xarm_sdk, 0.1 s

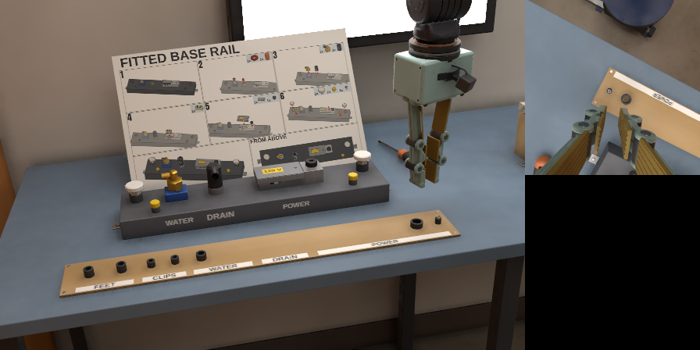R 139 -651 111, 1 -2 -100, 94 33 0, 23. Base. Camera 604 395 677, -12 -89 -45, -98 17 -6
arm.set_servo_cartesian([139.0, -651.3, 111.3, 179.7, 1.3, 109.6])
arm.set_gripper_position(113)
base.move(0.0, 0.0, 0.0)

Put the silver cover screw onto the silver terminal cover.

arm.set_servo_cartesian([122.0, -634.2, 89.3, 179.9, 0.2, 112.6])
base.move(-0.1, 0.1, 0.0)
